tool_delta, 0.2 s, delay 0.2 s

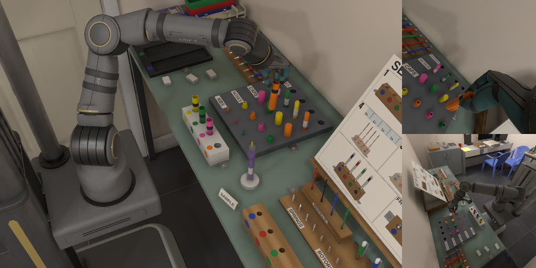R 159 718 850, 1 100 0, 92 0 39, 4, tips 13 28 104, 13 54 106, 6 37 57. Base. Camera 872, -3 72 69, 100 4 0

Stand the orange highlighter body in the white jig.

R490390519501500500496t501506498i501495499m500500500 B500500500
